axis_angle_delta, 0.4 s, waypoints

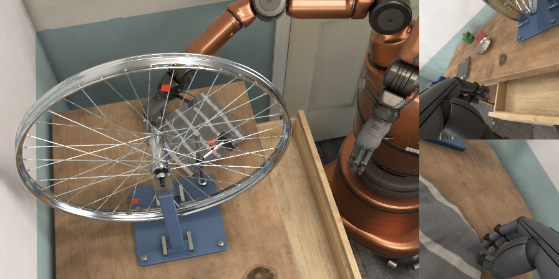R 535 -624 891, -1 0 -100, 87 -49 -1, 1, tips 14 36 101, 19 50 104, 5 48 103, -8 33 53. L 427 -42 1090, 0 0 -100, -100 0 0, 81, tips 13 10 103, 18 -89 104, 3 -89 105, -11 -90 102. Camera 1194 105 2245, -43 -35 -83, -57 82 -5

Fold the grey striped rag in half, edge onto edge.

right position: -0.1 0.0 -0.1; rotation: 0.26 0.96 -0.04 0.2; gripper: 0.9; thumb: -0.1 -0.6 0.2; index: 0.0 0.1 0.1; middle: 0.0 0.1 0.1; ring: 0.0 0.1 -0.2
left position: 0.0 0.0 0.0
